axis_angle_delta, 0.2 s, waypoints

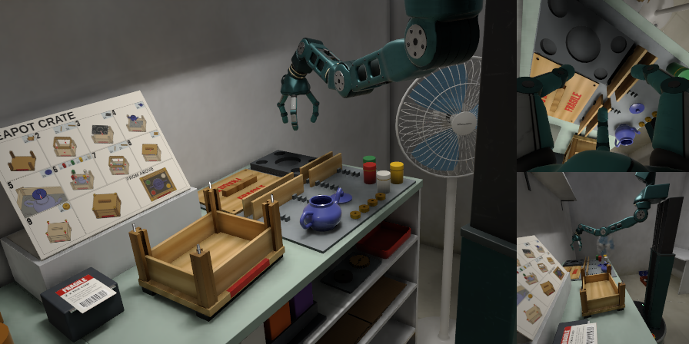R 713 -114 187, 0 0 -100, -97 -26 0, 89, tips 0 -53 153, 46 26 153, -46 26 152. Base. Camera -505 752 619, 81 -46 -37, -53 -84 -11

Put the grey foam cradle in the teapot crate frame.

position: 0.0 0.0 -1.8; gripper: 9.0; thumb: 0.0 0.0 0.0; index: 0.0 0.0 0.0; middle: 0.0 0.0 0.0
